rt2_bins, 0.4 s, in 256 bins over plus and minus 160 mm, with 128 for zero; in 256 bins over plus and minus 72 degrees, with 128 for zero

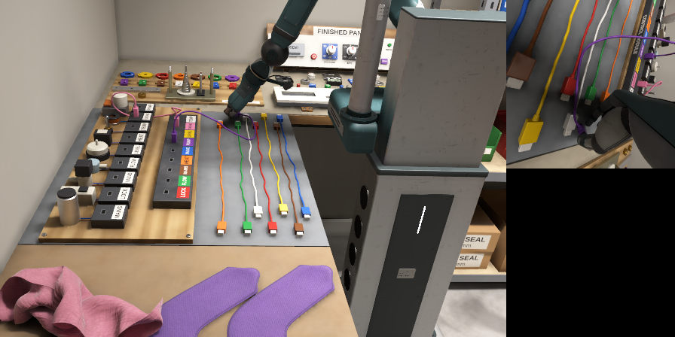R 254 447 21, 68 14 -72, -59 68 -43, 9, tips 15 30 124, 16 63 126, 6 43 74. Base. Camera -1123 523 608, 87 -9 -49, -7 -100 6

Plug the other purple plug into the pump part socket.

0 133 126 126 135 134 115 234 128 128 128 128 128 128 128 128 128 128 128 128
